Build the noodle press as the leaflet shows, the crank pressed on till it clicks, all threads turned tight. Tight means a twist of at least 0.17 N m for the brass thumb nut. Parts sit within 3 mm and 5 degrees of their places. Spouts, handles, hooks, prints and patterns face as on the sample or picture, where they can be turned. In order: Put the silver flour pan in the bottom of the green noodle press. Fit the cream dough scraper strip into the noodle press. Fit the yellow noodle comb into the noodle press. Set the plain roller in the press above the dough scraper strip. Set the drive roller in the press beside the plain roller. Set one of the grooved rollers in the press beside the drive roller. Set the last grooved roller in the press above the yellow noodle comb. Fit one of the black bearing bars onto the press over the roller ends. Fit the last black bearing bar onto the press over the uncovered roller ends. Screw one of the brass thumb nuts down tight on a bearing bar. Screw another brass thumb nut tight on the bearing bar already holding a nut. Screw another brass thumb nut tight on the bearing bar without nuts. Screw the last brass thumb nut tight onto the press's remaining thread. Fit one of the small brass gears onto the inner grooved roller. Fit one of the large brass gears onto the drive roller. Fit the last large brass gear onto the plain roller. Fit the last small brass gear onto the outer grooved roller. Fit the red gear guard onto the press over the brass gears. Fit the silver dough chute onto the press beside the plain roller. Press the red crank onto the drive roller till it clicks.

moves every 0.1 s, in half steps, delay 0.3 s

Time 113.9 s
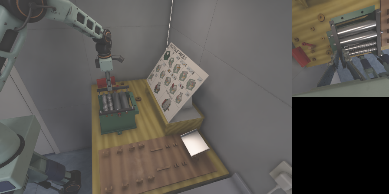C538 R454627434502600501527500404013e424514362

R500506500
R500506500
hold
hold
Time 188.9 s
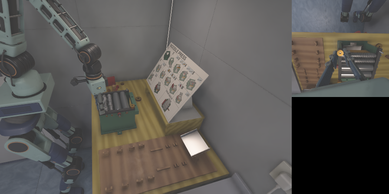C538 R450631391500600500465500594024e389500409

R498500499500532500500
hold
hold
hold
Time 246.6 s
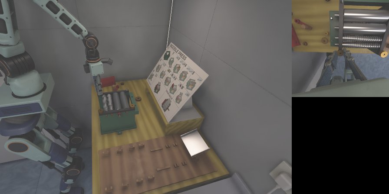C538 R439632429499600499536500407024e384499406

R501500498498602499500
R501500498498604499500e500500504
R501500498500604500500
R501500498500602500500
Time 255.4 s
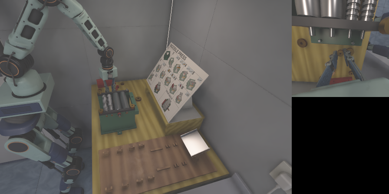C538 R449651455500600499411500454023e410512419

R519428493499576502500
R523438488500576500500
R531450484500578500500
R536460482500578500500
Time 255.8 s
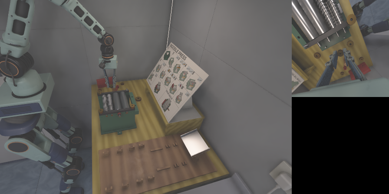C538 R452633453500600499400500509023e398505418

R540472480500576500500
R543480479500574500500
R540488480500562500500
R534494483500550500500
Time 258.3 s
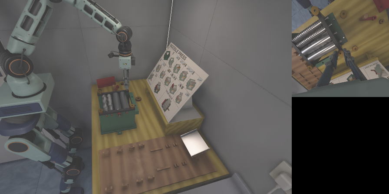C538 R477627441500600500499500600023e401515450

R500508500
R500508500
hold
hold
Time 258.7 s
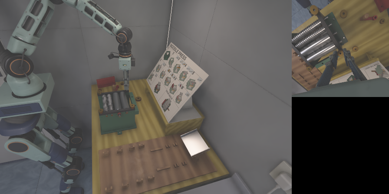C538 R477629441500600500499500600023e401517453

hold
R500502500
R500506500
R500510500
R500510500
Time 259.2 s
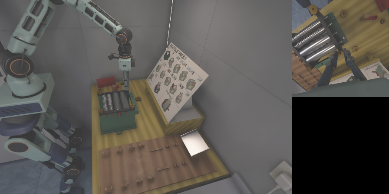C538 R477629441500600500499500600023e401518453

hold
hold
hold
hold
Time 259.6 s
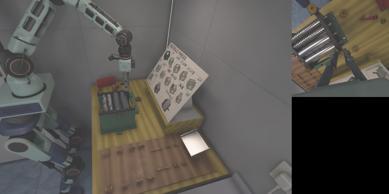C538 R477631441500600500499500600023e402518453

R500502500500502500500
R500502500500504500500
R500502500500506500500
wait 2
R500502500500478500510
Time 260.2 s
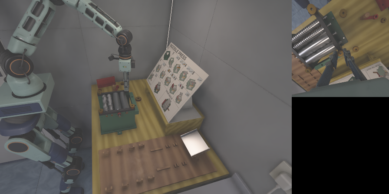C538 R477631441500600500502500600023e402518453

R500500500500452500500
R500500500500426500500
R500498500500408500500
R501498498500398500500
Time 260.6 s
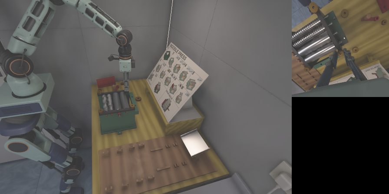C538 R477631441500600500485500599033e402518452

R502500501500396500500
R500500500500396500500
R500500500500396500500
R500498500500396500500
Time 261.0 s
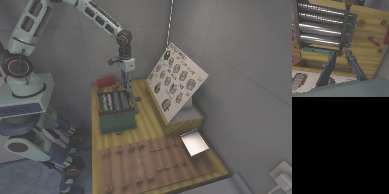C538 R477631441500600500422500563034e403515445

R500500500500396500500
R500500500500398500500
R500500500500396500500
R500500500502396501500
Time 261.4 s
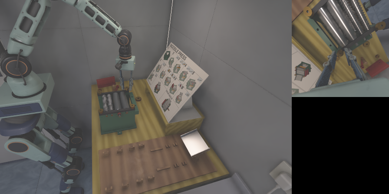C538 R477631441500600500400500500033e404513440

R500500500502398501500
R501500498500396500500
R500500500500396500500
R500500500500396500500
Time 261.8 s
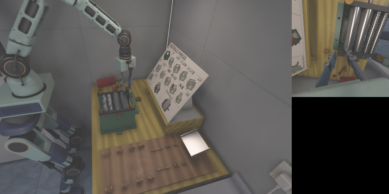C538 R477631441500600500437500423033e406512433

R500500500500396500500
R500500500500396500500
R500500500500398500500
R500500500500398500500
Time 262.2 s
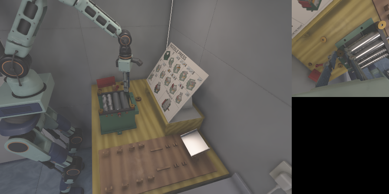C538 R477631440500600499510499401033e407511427

R500500500500396500500
R500500500500396500500
R500500500500396500500
R500502500500396500500
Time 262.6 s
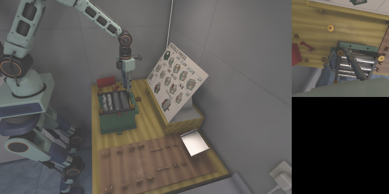C538 R477631441500600499577500436033e408511422

R498502499500396500500
R498500499500396500500
R500498500500400500500
R500500500500418500500
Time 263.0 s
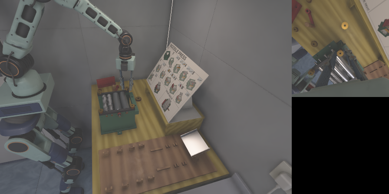C538 R477631440500600499600500510033e410511416

R500500500500446500479
R500500500500490500500
R500500500500534500500
R500500500500570500500
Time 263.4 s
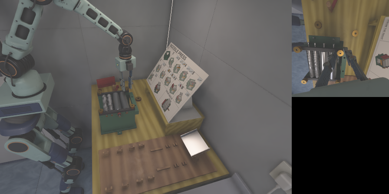C538 R477631440500600499577501564033e411512412

R500500500500594500500
R500500500500604500500
R500500500500604500500
R500500500500604500500
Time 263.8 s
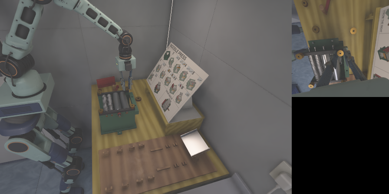C538 R477631440500600499597500524024e410512415

R500500500500604500500
R500500500500604500500
R500500500500604500500
R500500500500604500500
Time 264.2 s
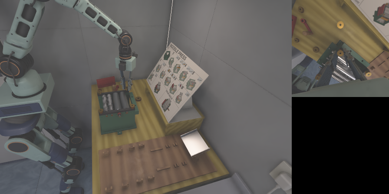C538 R477631440500600499586500449024e408511420

R500500500500604500500
R500500500500606500500
R500500500500604500500
R500500500500604500500
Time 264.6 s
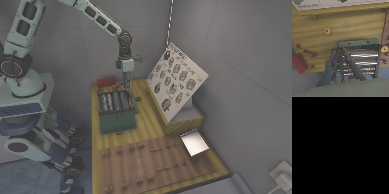C538 R477631441500600499525499403024e407511426

R500500500500604500500
R500500500500604500500
R501500498500604500500
R501500498500604500500
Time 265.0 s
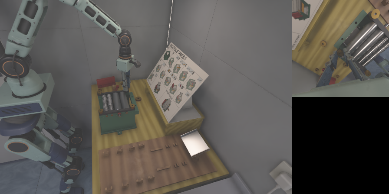C538 R477631441500600499449499414024e406511431

R501500498500604500500
R500500500500604500500
R500500500498604499500
R500500500498602499500e493510538
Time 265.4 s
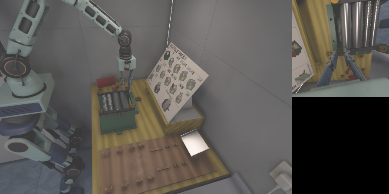C538 R477631441499600500403499475024e405512437

R500500500500604500500
R500500500500604500500
R498500499498604499500
R498500499499604502500
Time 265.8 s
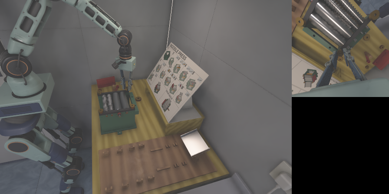C538 R477631441500600500414499551024e404514444

R500500500499602502500
R500500500498582499500
R500500500498560499500
R500500500500532500500
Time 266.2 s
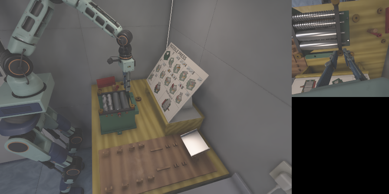C538 R477631441499600500474499597024e402517451

hold
hold
R500500500500478500510
R500500500500452500509
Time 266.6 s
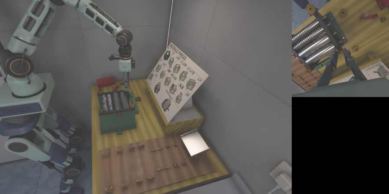C538 R477631441500600500502500600024e402518454

R498500499500426500500
R500500500500406500500
R500500500500398500500
R500500500500398500500
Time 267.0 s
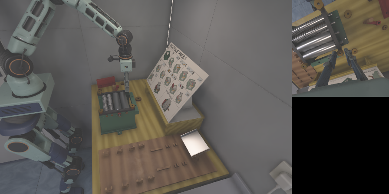C538 R477631441500600500470500595033e402517450

R500500500500396500500
R500500500500396500500
R500498500500396500500
R500500500500396500500
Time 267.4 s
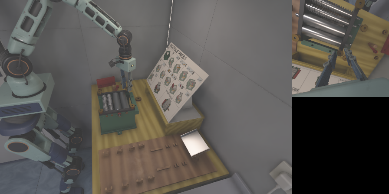C538 R477631441500600500417500556033e403515445

R500500500500396500500
R501500498500398500500
R498500499500398500500
R500500500502396501500
